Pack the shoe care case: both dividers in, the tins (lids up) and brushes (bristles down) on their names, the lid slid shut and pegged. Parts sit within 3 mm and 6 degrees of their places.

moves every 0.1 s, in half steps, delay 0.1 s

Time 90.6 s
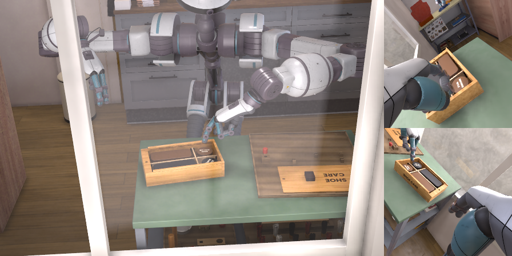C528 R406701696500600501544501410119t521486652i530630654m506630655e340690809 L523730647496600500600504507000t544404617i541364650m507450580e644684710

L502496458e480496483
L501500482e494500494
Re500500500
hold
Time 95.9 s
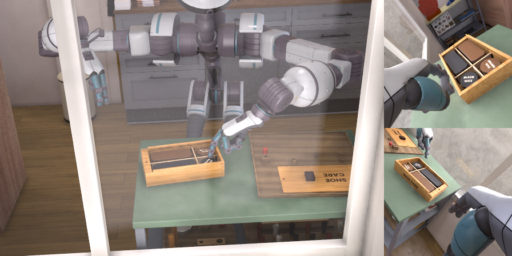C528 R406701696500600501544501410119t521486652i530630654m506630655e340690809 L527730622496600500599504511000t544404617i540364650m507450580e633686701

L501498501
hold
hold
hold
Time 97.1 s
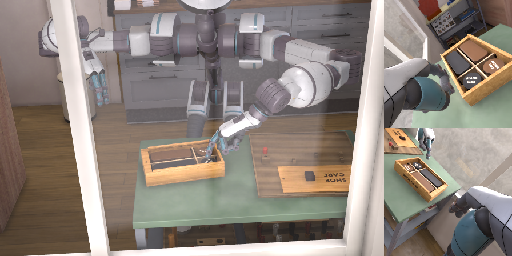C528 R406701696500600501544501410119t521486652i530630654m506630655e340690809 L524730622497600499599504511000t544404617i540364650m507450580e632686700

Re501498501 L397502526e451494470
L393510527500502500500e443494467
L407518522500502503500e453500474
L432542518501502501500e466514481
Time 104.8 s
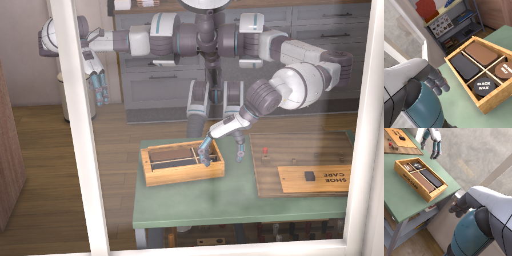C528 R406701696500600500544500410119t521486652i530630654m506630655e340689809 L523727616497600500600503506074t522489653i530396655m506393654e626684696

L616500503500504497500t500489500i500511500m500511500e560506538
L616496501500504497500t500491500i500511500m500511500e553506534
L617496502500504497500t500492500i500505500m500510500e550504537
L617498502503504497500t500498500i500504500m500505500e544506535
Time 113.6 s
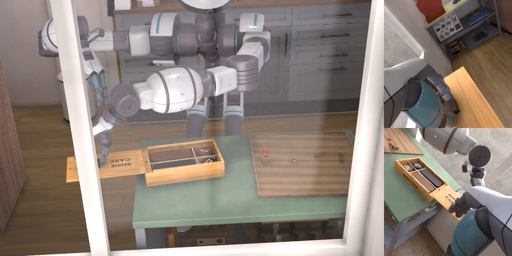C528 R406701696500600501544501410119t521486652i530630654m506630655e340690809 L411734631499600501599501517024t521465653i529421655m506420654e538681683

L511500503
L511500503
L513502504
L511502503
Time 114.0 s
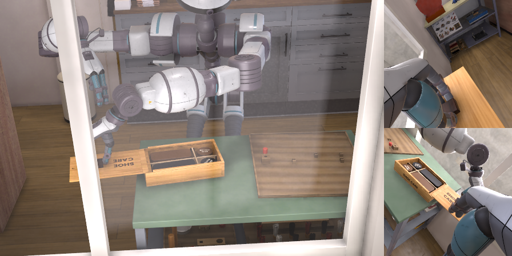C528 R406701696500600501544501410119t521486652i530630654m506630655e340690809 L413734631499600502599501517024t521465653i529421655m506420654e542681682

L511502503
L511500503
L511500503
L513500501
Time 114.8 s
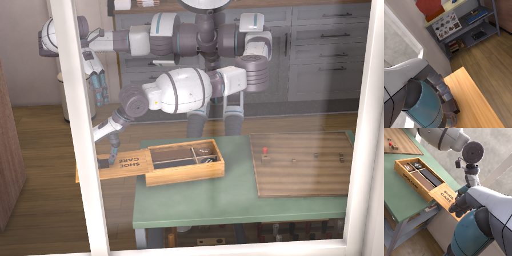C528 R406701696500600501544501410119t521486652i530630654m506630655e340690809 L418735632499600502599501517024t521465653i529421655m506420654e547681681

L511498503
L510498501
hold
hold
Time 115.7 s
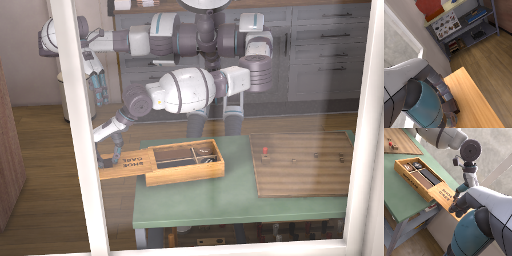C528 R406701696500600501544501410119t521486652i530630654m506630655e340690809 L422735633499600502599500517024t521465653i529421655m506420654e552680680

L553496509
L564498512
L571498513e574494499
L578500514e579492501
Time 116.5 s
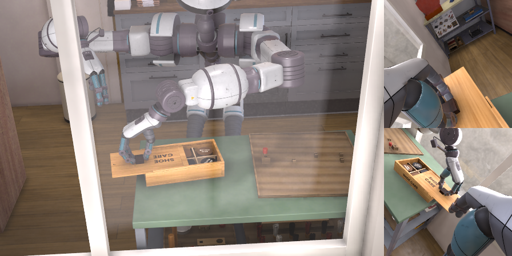C528 R406701696500600501544500410119t521486652i530630654m506630655e340690809 L448735637499600502599501517024t521465653i529421655m506420654e578678681

L579498515e577496516
L578496514e572496517
L574498513e567502517
L558498512e553504515
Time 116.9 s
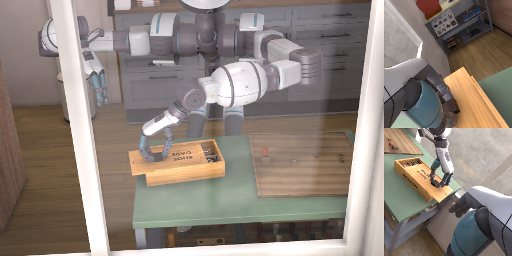C528 R406701696500600501544500410119t521486652i530630654m506630655e340690809 L466735641499600502599501517024t521465653i529421655m506420654e598678685

L540498508e534498511
L521498504
L510498501
L507498501
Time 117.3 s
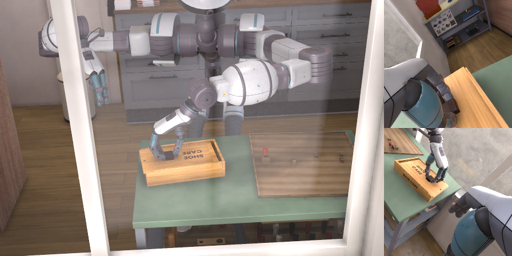C528 R406701696500600501544501410119t521486652i530630654m506630655e340690809 L472735642499600502599500517024t521465653i529421655m506420654e603678686

L507498501
L507498501
L507498501
hold
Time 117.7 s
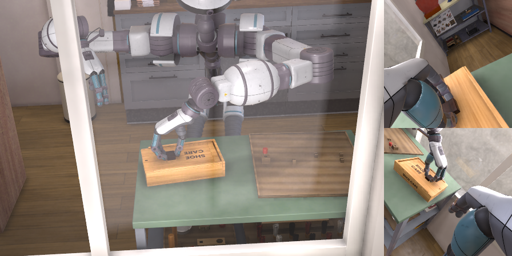C528 R406701696500600501544501410119t521486652i530630654m506630655e340690809 L474735642499600502599500517024t521465653i529421655m506420654e604678687

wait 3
Lt501487497i500510497m500504499
L500500500t500495499i500503499m500501500
Lt500501500i500499500m500499500
hold
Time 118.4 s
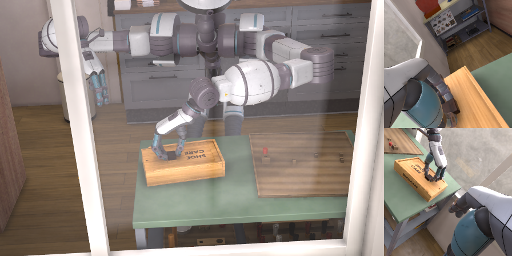C528 R406701696500600501544501410119t521486652i530630654m506630655e340690809 L474735642500600502599500517027t521467653i530419655m506419655e604678687

Li500499500m500499500
Lt500501500i500499500m500499500
Lt500503500i500497500m500497500
Lt500505500i500494500m500495500
Li500495500
Lt500501500
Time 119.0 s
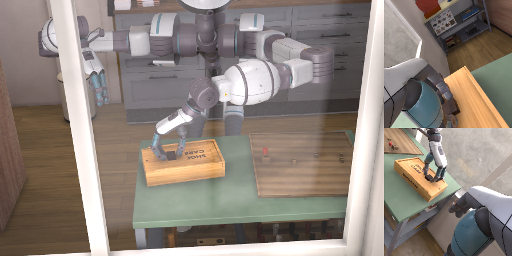C528 R406701696500600501544501410119t521486652i530630654m506630655e340690809 L474735642500600502599500517037t521471653i530414655m506414655e604678687

L500498500
L500486500
L501470501
L507444501
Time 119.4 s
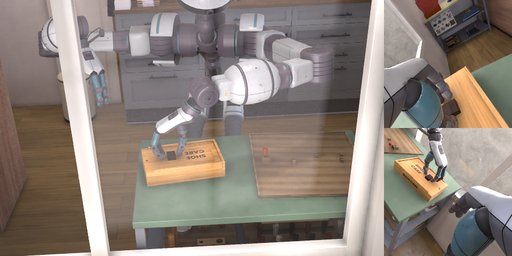C528 R406701696500600501544501410119t521486652i530630654m506630655e340690809 L474733642500600502599500517037t521471653i530413655m506413655e604677687

L521426504t500499500i500502500e519466512
L557442510500496500500t501496499i500504499m500502499e551468524
L595476517499494499500t500499500i500502500m500502500e586488538
L618502519500492500500m500501500e601506548
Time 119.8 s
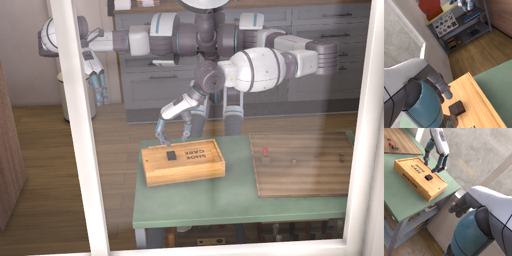C528 R406701696500600501544500410119t521486652i530630654m506630655e340690809 L481722643500600502598500519033t521469653i530415654m506414654e609672689

L621504516500492500500e601508553
L618504516500492500500e597508558
L615504519500492500500e597514563
L615504519500492500500e593514568
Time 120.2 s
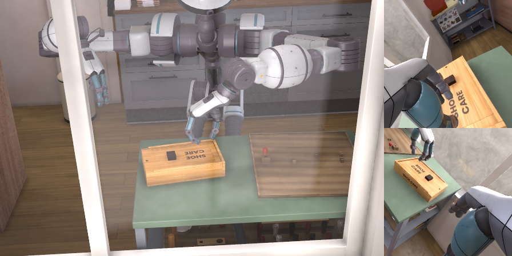C528 R406701696500600501544500410119t521486652i530630654m506630655e340690809 L508723647499600501597501525034t521470653i530415655m506415654e635674703

L618506519501492499500e586514569
L619504518501492499500e581514572
L618504519500492497500e576520574
L618506519500492497500e575518581
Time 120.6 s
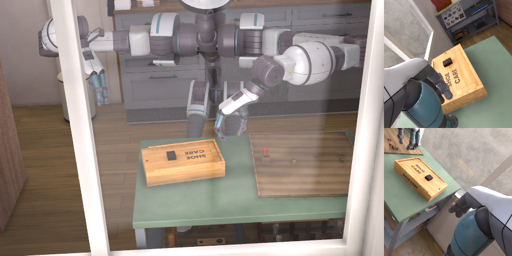C528 R406701696500600501544501410119t521486652i530630654m506630655e340690809 L532724651499600500595501531034t521470653i530415655m506415654e653678719

L613506518500492500500e568520579
L604516516500494500500e557520574
L587528514501496499500e544520561
L552534506501496499500
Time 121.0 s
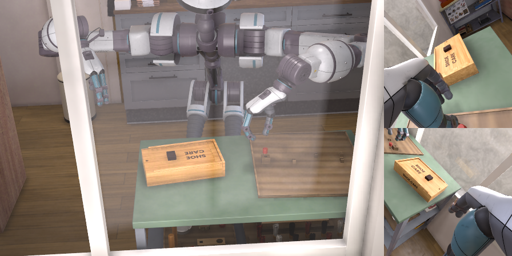C528 R406701696500600501544500410119t521486652i530630654m506630655e340690809 L552726654499600499594501535034t521470653i530415655m506415654e663681731

L521530501
L501520499
hold
hold
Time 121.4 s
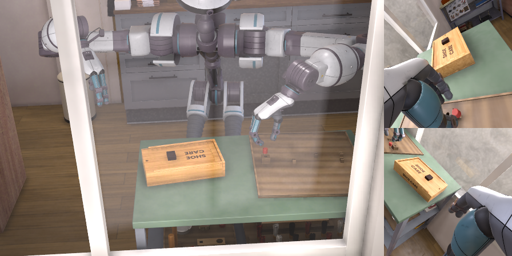C528 R406701696500600501544501410119t521486652i530630654m506630655e340690809 L556731654499600500593501536034t521470653i530415655m506415654e666684736

hold
L500508500
L500520500
L501534501501502499500
L501540501
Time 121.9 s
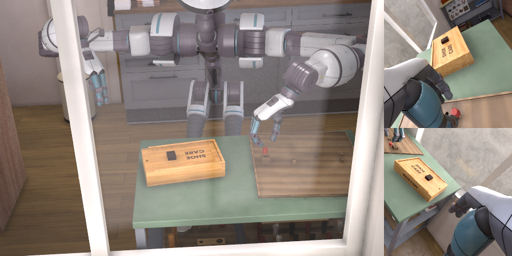C528 R406701696500600501544501410119t521486652i530630654m506630655e340690809 L556733654500600500593500536034t521470653i530415655m506415654e666684736

L500536500
L500526500
L500512500
hold
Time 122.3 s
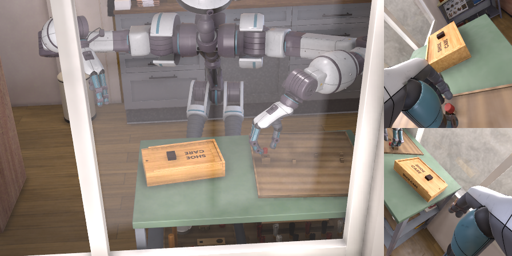C528 R406701696500600501544501410119t521486652i530630654m506630655e340690809 L557740655500600501594500535034t521470653i530415655m506415654e666686736

hold
Lt500497500i500505500m500503500
Lt500495500i500506500m500505500
Li500506500m500505500
Lt500496500i500506500m500505500
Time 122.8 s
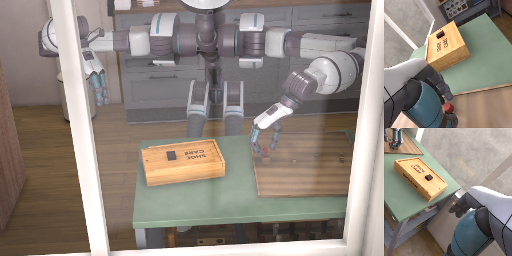C528 R406701696500600501544501410119t521486652i530630654m506630655e340690809 L557740655500600500594500535027t521466653i530420655m506418654e666687736

Lt500496500i500506500m500505500
Lt500496500i500507500m500505500
Lt500496500i500507500m500505500
Lt500496500i500507499m500505500
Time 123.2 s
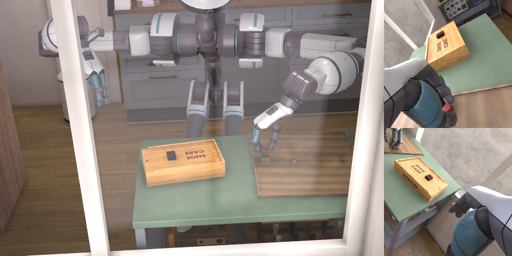C528 R406701696500600501544501410119t521486652i530630654m506630655e340690809 L557740655500600500594500535017t522462653i530426655m506424655e666687736

Lt500496500i500507499m500505500
Lt500496500m500505500
Lt500497499i500502499m500501499
Lt501490497i500504498m500502498
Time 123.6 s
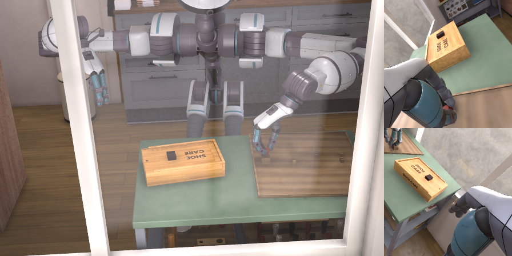C528 R406701696500600501544501410119t521486652i530630654m506630655e340690809 L557740655500600500594500535008t522459654i530434655m506429655e666687736

L500502500t501484495i500508497m500504497
Lt501485495m500506497
Lt500487496i499507498m501508497
Lm501510496
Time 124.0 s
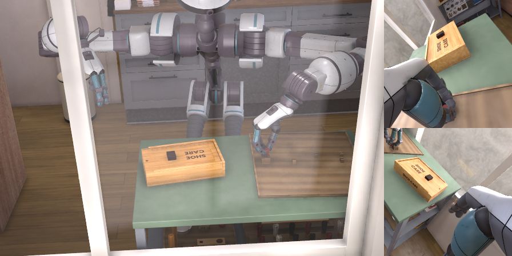C528 R406701696500600501544501410119t521486652i530630654m506630655e340690809 L557741655500600500594500535001t523454652i530438653m505427655e666687736

hold
Lt500487496
Li500504498m501510496
L500492500
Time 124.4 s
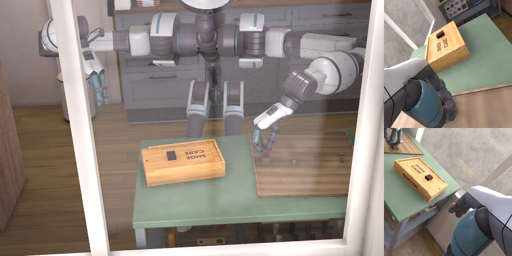C528 R406701696500600501544501410119t521486652i530630654m506630655e340690809 L557741655500600500594500535001t522455652i529439653m505427655e666687736

L500480500
L497458500e500482500
L494430500
L473418496500498500500
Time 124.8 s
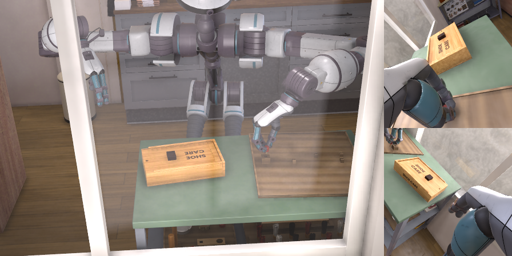C528 R406701696500600501544501410119t521486652i530630654m506630655e340690809 L556735655500600500594500535001t522454652i529439653m505427655e666684735

L439430491
L406454485500496500500e449468434
L389478479499496499500e442468428
L384494480499494499500t499487496i500504499m501511495e434470425
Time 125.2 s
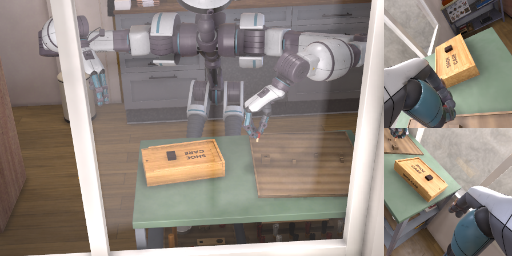C528 R406701696500600501544501410119t521486652i530630654m506630655e340690809 L546723653500600500593500537001t522454652i529439653m505427655e660680728

L384500482500494500500e428476425
L384502482e427478429
L382500481499496501500e419476431
L382502481499494501500e418480435
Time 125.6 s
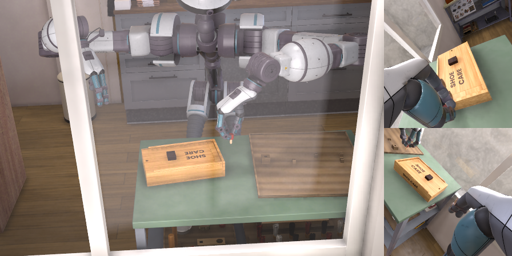C528 R406701696500600501544501410119t521486652i530630654m506630655e340690809 L522722649501600501592499540001t522454652i530439653m505427655e646674712

L384502482499494501500e411484437
L384500482499494501500e407480441
L385500481e407482447
L382500481499496501500e403480451
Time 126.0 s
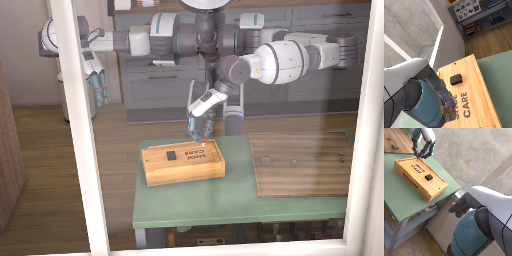C528 R406701696500600501544501410119t521486652i530630654m506630655e340690809 L495722645501600501590499544001t522454652i530439653m505427655e622668696

L382504481499494501500
L382498481499494501500
L385502481499494501500e396490464
L391506481t498487496i500503499m501512495e400490471
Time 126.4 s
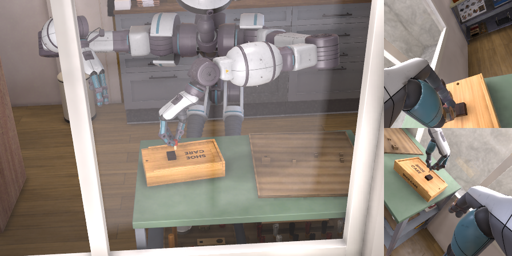C528 R406701696500600501544501410119t521486652i530630654m506630655e340690809 L471722642501600501588499547001t522454652i530439653m505427655e601666688

L399514483497496500500
L428524489497496500500
L463530492
L491524495
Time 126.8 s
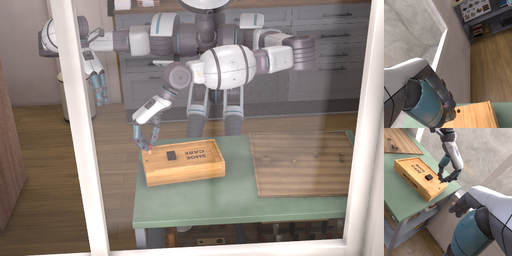C528 R406701696500600501544501410119t521486652i530630654m506630655e340690809 L453725639501600500587499549001t522454653i530439653m505427655e586666684

L503512497
hold
hold
hold
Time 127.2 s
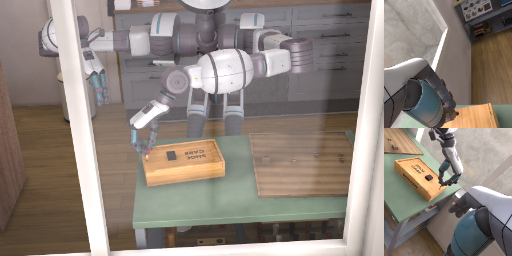C528 R406701696500600501544501410119t521486652i530630654m506630655e341690809 L453727638501600500587500550001t522454653i530439653m505428655e586667684

hold
L500502500t497487496m502513494
L499504501
L497506503
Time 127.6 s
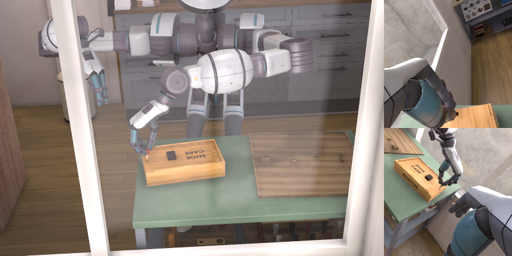C528 R406701696500600501544501410119t521486652i530630654m506630655e340690809 L453728639500600500587500550001t522455653i530439653m505427655e586668684

L497508503
L499510501
L499512501
L500512500501500501500
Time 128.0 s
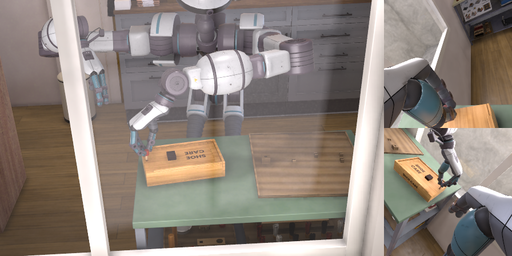C528 R406701696500600501544501410119t521486652i530630654m506630655e340690809 L452729639501600500587500550001t522455653i530439653m506427655e586668683

L500512500e500500500
L500512500
L497512500t497487495i500501499
L500516500
